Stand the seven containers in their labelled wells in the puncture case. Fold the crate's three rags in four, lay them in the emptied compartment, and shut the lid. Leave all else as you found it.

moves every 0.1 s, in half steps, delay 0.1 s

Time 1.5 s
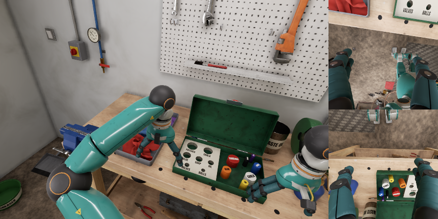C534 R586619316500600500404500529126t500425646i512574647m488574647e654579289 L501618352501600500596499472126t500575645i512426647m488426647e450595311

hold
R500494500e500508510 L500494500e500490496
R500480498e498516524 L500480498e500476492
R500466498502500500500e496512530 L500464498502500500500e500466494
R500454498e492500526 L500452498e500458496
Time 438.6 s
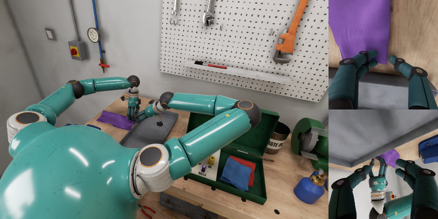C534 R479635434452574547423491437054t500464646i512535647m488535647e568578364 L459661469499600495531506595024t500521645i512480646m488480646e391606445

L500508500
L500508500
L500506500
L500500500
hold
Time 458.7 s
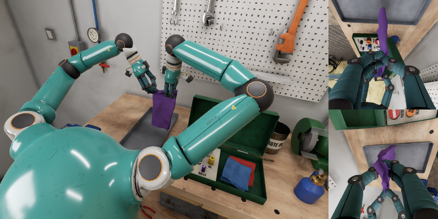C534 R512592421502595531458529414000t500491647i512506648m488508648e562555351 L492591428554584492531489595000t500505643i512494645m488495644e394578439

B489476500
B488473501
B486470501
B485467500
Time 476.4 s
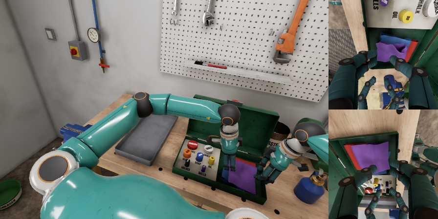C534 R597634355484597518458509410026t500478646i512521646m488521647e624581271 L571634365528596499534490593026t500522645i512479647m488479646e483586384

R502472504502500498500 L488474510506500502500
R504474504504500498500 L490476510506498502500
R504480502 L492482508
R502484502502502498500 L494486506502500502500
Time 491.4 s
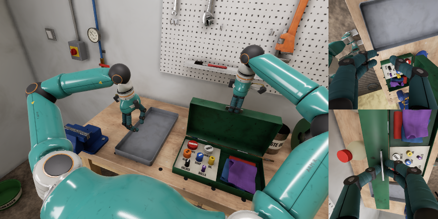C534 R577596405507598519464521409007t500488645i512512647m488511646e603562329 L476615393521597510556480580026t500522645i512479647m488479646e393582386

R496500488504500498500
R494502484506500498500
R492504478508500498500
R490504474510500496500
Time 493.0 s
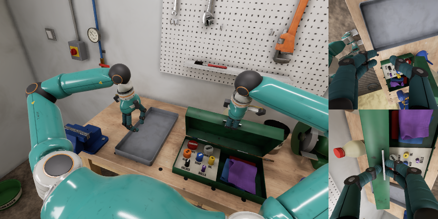C534 R570601386517589543467546418006t500488645i512512647m488511646e614563311 L476615393521597510556480580026t500522645i512479647m488479646e393581386

hold
R500500500500500500500
R500500500
hold
hold
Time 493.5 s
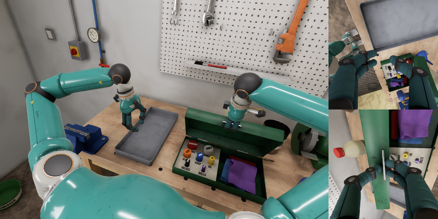C534 R570602385518588544467547418006t500488645i512512647m488511646e614563310 L476615393521597510556480580026t500522645i512479647m488479646e393581386

R500502500502500500500
R498502498
R498504494502500498500
R498508492504500498500
R496510490504500498500
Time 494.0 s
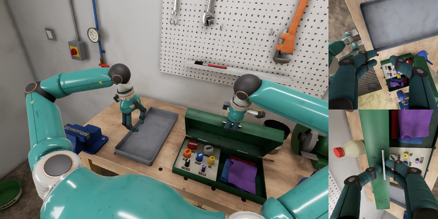C534 R569602385518587545468549419006t500488645i512512647m488511646e614563309 L476615393521597510556480580026t500522645i512479647m488479646e393581386

R494510486506500498500
R494508488506500498500
R496506490504500498500
R498506494
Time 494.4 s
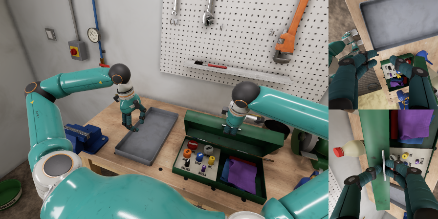C534 R568604382520585549468553421006t500488645i512512647m488511646e615563308 L476615393521597510556480580026t500522645i512479647m488479646e393581386

R498504496502500500500
hold
Rt500499501
hold
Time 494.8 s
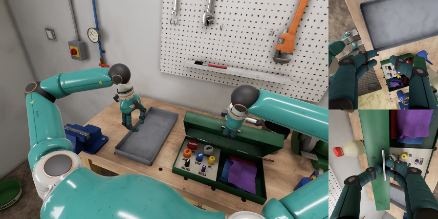C534 R568605381520584550469554422006t500488645i512512647m488511646e616564307 L476615393521597510556480580026t500522645i512479647m488479646e393581386

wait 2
R502500504 B499500500
R502500506 B498500500
R502500506 B497500500
R504502508 B495500500
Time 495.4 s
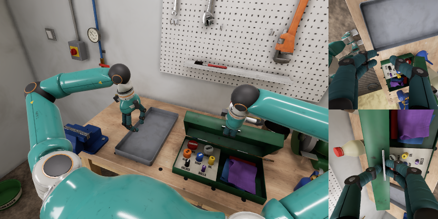C534 R568605382520584550469554422007t500488646i512512647m488511646e616564307 L476615393521597510556480580026t500522645i512479647m488479646e393581385

R504502512 B494500500
R504502512t500499500 B493500500
R504500516 B493500500
R506500518 B492500500
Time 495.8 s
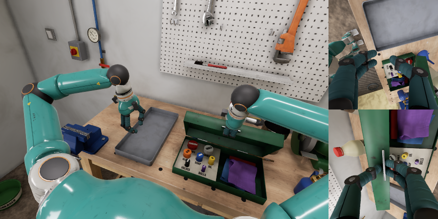C534 R568605381520584550469554422007t500488646i512512647m488511646e615564306 L475615390521597510556480580026t500522645i512479647m488479646e392581383

R506500520 B490500500
R506502520 B489500500
R506502520 B489500500
R508500524 B488500500
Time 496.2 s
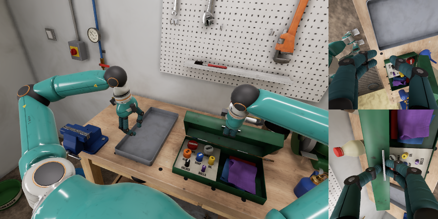C534 R568605381520584550469554422007t500487645i512512647m488511646e613564304 L474615386521597510556480580026t500522645i512479647m488479646e391581379

R508500528 B487500500
R508500528 B486500500
R508502528 B486500500
R508502528 B485500500
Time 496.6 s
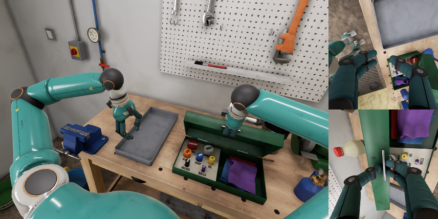C534 R568605382520584550469554422007t500487645i512512647m488511646e610565301 L473615381521597510556480580026t500522645i512479647m488479646e389581373

R510502530 B484500500
R510502530 B484500500
R510500532e492498514 B484500500
R510500534e492498514 B484500499
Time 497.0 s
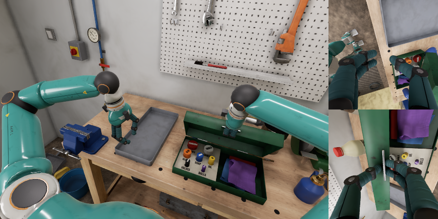C534 R568605381520584550469554422007t500487645i512512647m488511646e607566298 L470615374521597510556480580026t500522645i512479647m488479646e387581367

R510500534e492500516 B484500499
R510502532 B483500500
R510502532 B483500500
R510502532 B483500500
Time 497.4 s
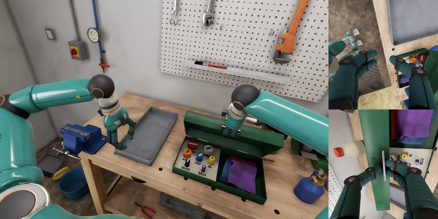C534 R568605382520584550468554422007t500487645i512512647m488511646e603566294 L469615367521597510556480580026t500522645i512479647m488479646e385581360

R510502534 B484500500
R510502532 B484500500
R510502532 B484500500
R510502532 B484500500
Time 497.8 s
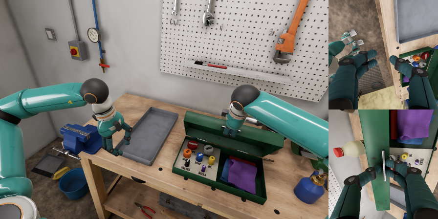C534 R568605381520584550468554422007t500487645i512512647m488511646e599567292 L466615360521597510556480580026t500522645i512479647m488479646e383581353

R510502530 B484500500
R508502530 B485500500
R508502530 B486500500
R508500530 B486500500
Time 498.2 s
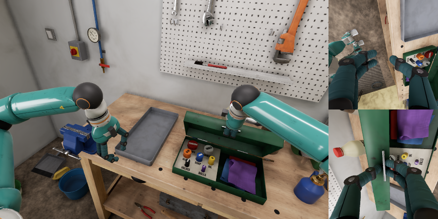C534 R568605381520584550468554422007t500487645i512512647m488511646e595568289 L464615353521597510556480580026t500522645i512479647m488479646e381581346

R508502526 B487500500
R508502524t500499501e488498514 B488500500
R508502524 B488500500
R508502522 B489500500
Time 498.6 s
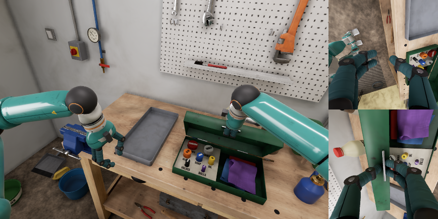C534 R568605381520584550468554422007t500487645i512512647m488511646e591568287 L463615348521597510556480580026t500522645i512479647m488479646e380581341

R506502520 B490500500
R506502520 B491500500
R506502516 B492500500
R504502514 B494500500
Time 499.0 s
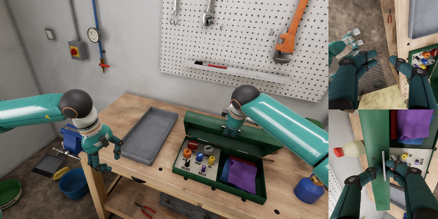C534 R568605381520584550469554422007t500487646i512512647m488511646e588569285 L461615344521597510556479580026t500522645i512479647m488479646e378581337

R504502512 B495500500
R504502510 B495500500
R502502508 B496500500
R502504506
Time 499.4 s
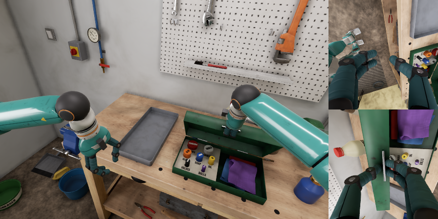C534 R568605381520584550469554422007t500487646i512512647m488511646e586569284 L461615341521597510556480580026t500522645i512479647m488479646e378581334

B499500500
hold
hold
hold
hold
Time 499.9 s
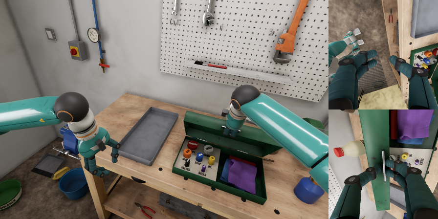C534 R568605381520584550469554422007t500487646i512512647m488511646e586569284 L460615340521597510556480580026t500522645i512479647m488479646e377581333

R500502498500500500500
R498504494502498500500
R496506490504498498500
R494508484506498496500
R490514478510498496500
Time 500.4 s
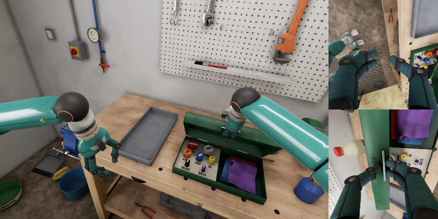C534 R568605380520583552470556423007t500487646i512512647m488511646e587569283 L460615341521597510556480580026t500522645i512479647m488479646e377581334

R490518474512498496500t500500499
R488520472512500496500
R488522472514500496500
R490524474514500496500
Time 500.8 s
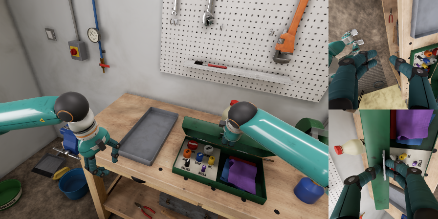C534 R566609375523578559472563427008t500487645i512512647m488511646e592570277 L460615340521597510556480580026t500522645i512479647m488479646e377581333

R490526474512500496500
R490526474512500496500
R492526476512500496500
R492526478514500494500
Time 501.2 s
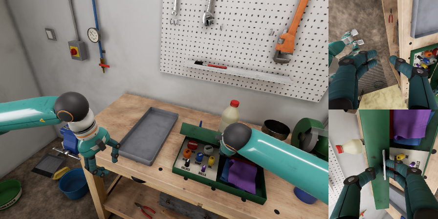C534 R563614369525570566475571434008t500487645i512512647m488512647e596572272 L460615341521597510556480580026t500522645i512479647m488479646e377581333

R492530478514500494500
R492530478512500496500e508506490
R492530478512500496500e508508492
R492530480514500494500
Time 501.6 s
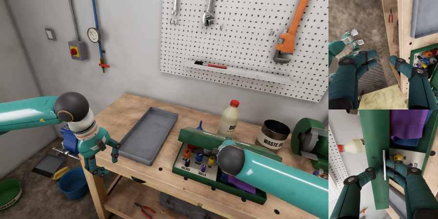C534 R562620365528563573478578441008t500487645i512512647m488512647e599575270 L460615341521597510556480580026t500522645i512479647m488479646e377581334

R492530482514500494500
R492530482514500496500i500499499m500499500
R494530484514500496500
R496526486512500496500i500498499
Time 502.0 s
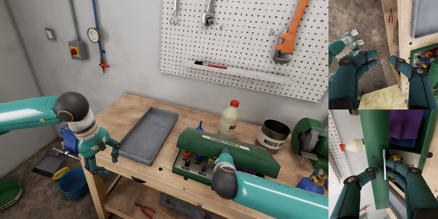C534 R560627360530553579481585451008t500487645i512512647m488512647e600579270 L460615341521597510556480580026t500522645i512479647m488479646e377581334

R496522490510500496500
R496514494508500496500
R498508496
Rm500498500
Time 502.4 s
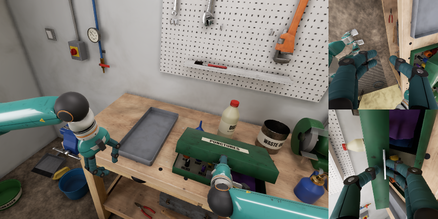C534 R559632358532545583484589458008t500487645i512512647m488512647e601583271 L460615341521597510556480580026t500522645i512479647m488479646e377581334

hold
R500500500m500498499
Ri500498500
Ri500497500
R500502500
R500502500502500500500
R500504498i500498499
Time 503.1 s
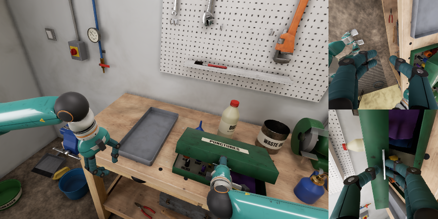C534 R559632358532544584484590458007t500487645i512511647m488511647e601583271 L460615341521597510556480580026t500522645i512479647m488479646e377581334

R498506498502500498500
R498508498504500498500i500499499
R498510496504500500500m500499500
R500510496506500498500m500501500
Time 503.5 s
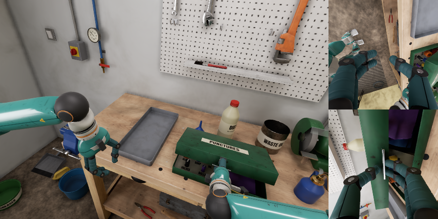C534 R559634357532542585485591461007t500487645i512511647m488511646e601585272 L460615341521597510556480580026t500522645i512479647m488479646e377581334

R498510496506500498500
R498510496504500498500
R498510496504500498500
R498510496506500498500m500499500
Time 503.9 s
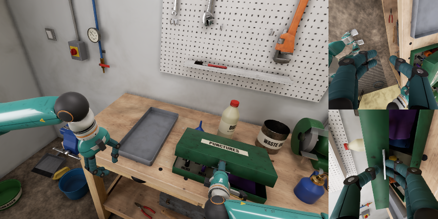C534 R559636357533538586486592464008t500487645i512512647m488512647e601587273 L460615341521597510556480580026t500522645i512479647m488479646e377581334

R500512498
R500512498504500498500
R500510496506500498500
R498510496506500498500
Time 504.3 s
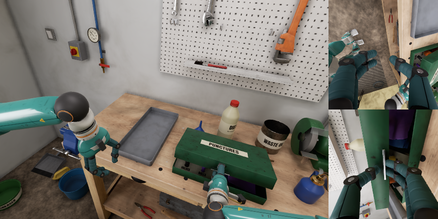C534 R558639356533535588488594467008t500487645i512511647m488512647e601590274 L460615341521597510556480580026t500522645i512479647m488479646e377581334

R498510498504500498500
R498510498504500498500
R498512496506500498500
R500512496506500498500
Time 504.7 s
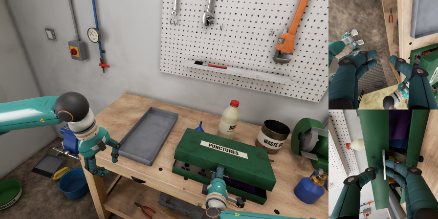C534 R558641355534531589489595471008t500487645i512511647m488512647e601593275 L460615341521597510556480580026t500522645i512479647m488479646e377581334

R500510498504500498500
R498510498504500498500
R498512498506500498500
R500512498506500498500
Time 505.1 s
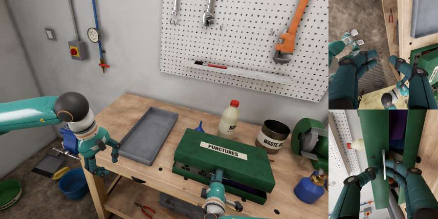C534 R558643355534527590490596475008t500487645i512511647m488512647e601596276 L460615341521597510556480580026t500522645i512479647m488479646e377581334

R500510498504500498500e496506506
R500510498504500498500e496506506
R498510498506500498500i500499500e496510508
R498514496
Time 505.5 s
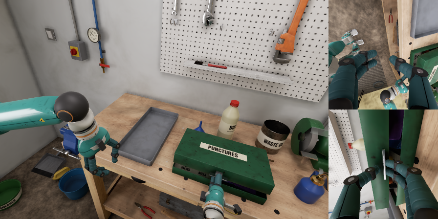C534 R558646354535523591492597478008t500487645i512512647m488512647e600598277 L460615341521597510556480580026t500522645i512479647m488479646e377581333

R500510498504500500500
R500510498506500498500
R500512498506500498500i500498499
R500512498504500498500
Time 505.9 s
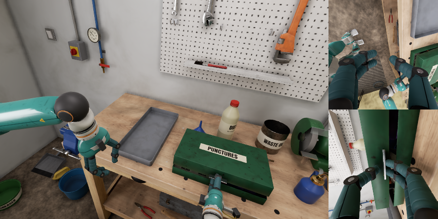C534 R558648354535519592493598482008t500487645i512512647m488512647e600601279 L460615341521597510556480580026t500522645i512479647m488479646e377581334

R498512498504500498500
R498510498506500498500
R500510498506500498500m500498499
R500510500504500498500
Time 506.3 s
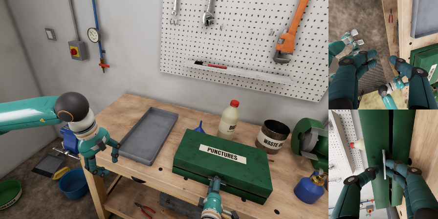C534 R557651354535515592494599486008t500487645i512512647m488512647e599604280 L460615341521597510556480580026t500522645i512479647m488479646e377581334

R500508500i500498499
R500506498502500500500
R500504498
R500502500502500500500
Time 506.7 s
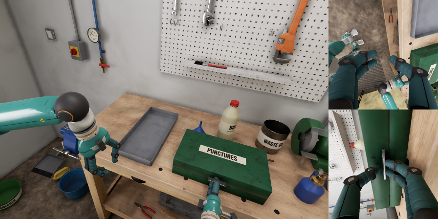C534 R557653353535513593495599488007t500487645i512511646m488512646e599607280 L460615341521597510556480580026t500522645i512479647m488479646e377581334

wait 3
R500500500i500498500
R500502500
R500504500
R500504500m500499500
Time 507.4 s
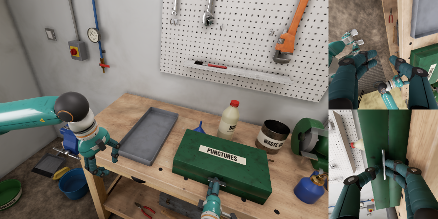C534 R557653354535512593495599489007t500487645i512511647m488511646e599607281 L460615341521597510556480580026t500522645i512479647m488479646e377581334

R500504500i500501500m500501500
hold
R500504500
hold
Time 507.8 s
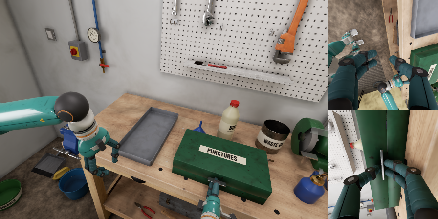C534 R558654354535512593495599489007t500487645i512511646m488511646e598608281 L460615341521597510556480580026t500522645i512479647m488479646e377581334

R498504500
Rt500501500
R500502500
R500502500t500502500
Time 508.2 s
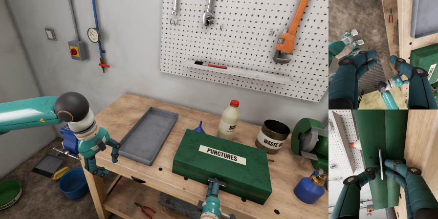C534 R557654354535512593495599489008t500486646i512511647m488512646e598608281 L460615340521597510556480580026t500522645i512479647m488479646e377581334

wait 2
R500500498t500503500
R498496494
R496494488
R494492482t500502499i500501500
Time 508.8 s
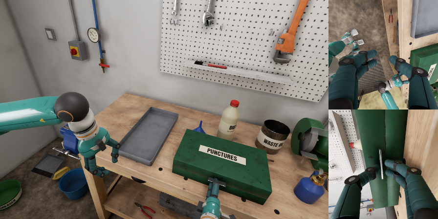C534 R557654352535513593495599488007t500487646i512511647m488512646e598608281 L460615341521597510556480580026t500522645i512479647m488479646e377581334

R492492472
R490494468t500496499i500504500m500503500
R490498472t500496500i500503500
R490500480t500495500i500503500m500504500
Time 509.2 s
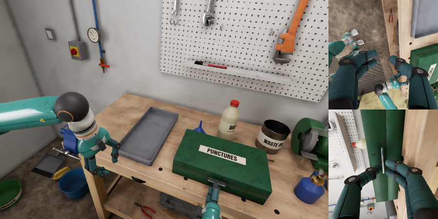C534 R555653346535513593495599488009t500487645i512513647m488513646e599609280 L460615340521597510556480580026t500522645i512479647m488479646e377581334

R492502484t500495500i500504500m500504500
R492502484i500504500m500504500e494504508
R490502482t500495500i500505500m500505500e492504510
R492500484t500496500i500504500m500504500
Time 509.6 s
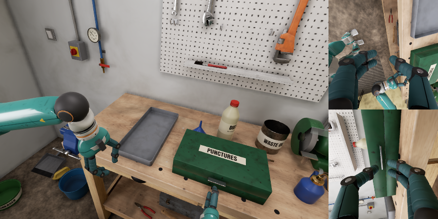C534 R553653343535512593495599488019t500481645i512517647m488517646e598610281 L460615341521597510556480580026t500522645i512479647m488479646e377581334

R492500484t500495500i500505500m500505500
R492502482t500496500i500504500m500504500
R492502484t500495500i500505500m500505500
R492502486i500504500m500504500
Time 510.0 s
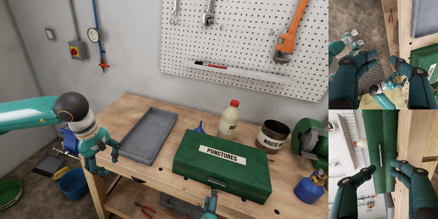C534 R551653339535512593495599488030t500476645i512523647m488523646e597612282 L460615341521597510556480580026t500522645i512479647m488479646e377581334

R494502488t500496500i500504500m500504500
R496502490i500503500m500503500
R496500492
hold
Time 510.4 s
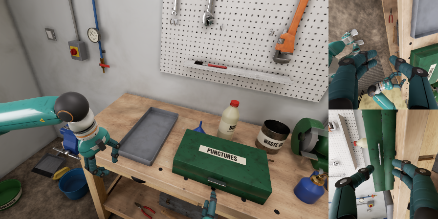C534 R550654336535513593495599488038t500472645i512527647m488527646e597614282 L460615341521597510556480580026t500522645i512479647m488479646e377581334

hold
R500500500
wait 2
B496500500
B483500500
B468500500
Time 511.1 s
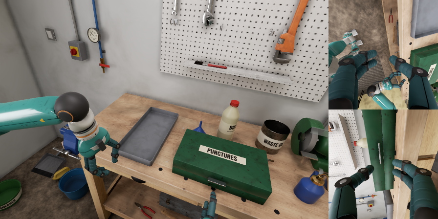C534 R550654336535513593495599488039t500471645i512528647m488528646e596614282 L460615340521597510556480580026t500522645i512479647m488479646e377581333

B458500500
B458500499
B469500499
B486500500
